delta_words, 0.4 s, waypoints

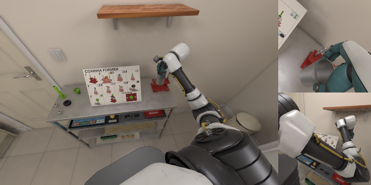R 149 421 544, 0 100 0, -22 0 98, 50, tips 15 13 125, 24 78 125, 6 78 126, -10 42 56, -22 42 51. Base. Head -27 48. Camera 698, 0 75 67, 100 0 0

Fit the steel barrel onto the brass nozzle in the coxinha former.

R right 47 down 55 away 142 cw 5 close 15t503536491i498481496m500481495r500500500l501499501 B500500500
